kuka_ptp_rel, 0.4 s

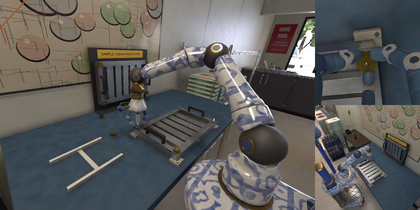R joints 36 48 62 95 -45 67 76, 547 40 918, -1 0 -100, 78 -62 -1, 20, tips 0 -17 144, 15 4 144, -17 12 145. Torso joints 503. Base. Camera 73 455 1301, 59 -70 -39, -74 -66 7

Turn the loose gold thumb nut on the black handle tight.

PTP_REL {A1 0.13, A2 -0.29, A3 0.19, A4 -0.05, A5 0.28, A6 0.25, A7 -0.14}
GRIP(23.5)
SET_thumb({thumb_x -0.5, thumb_y -15.8, thumb_z 6.7})
SET_index({index_x 22.7, index_y -4.1, index_z 9.1})
SET_middle({middle_x -13.4, middle_y 24.5, middle_z 12.9})
